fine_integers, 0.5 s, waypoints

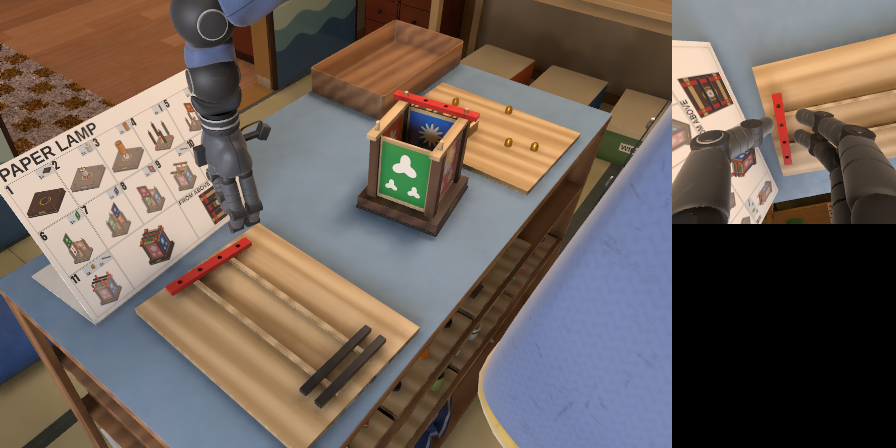R 749 106 128, -1 1 -100, -100 4 1, 27, tips 0 -25 176, 15 24 178, -15 24 178. Base. Camera 29 404 797, 60 -43 -68, -58 -81 0
74853,10632,12836,21712,-22700,-208,2666,0,-2484,17593,1517,2444,17771,-1517,2419,17794,0,0,0

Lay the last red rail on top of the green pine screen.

74752,16970,7933,23937,-20386,-20,2684,0,-2472,17560,1517,2365,17760,-1517,2429,17788,-3,-3,2
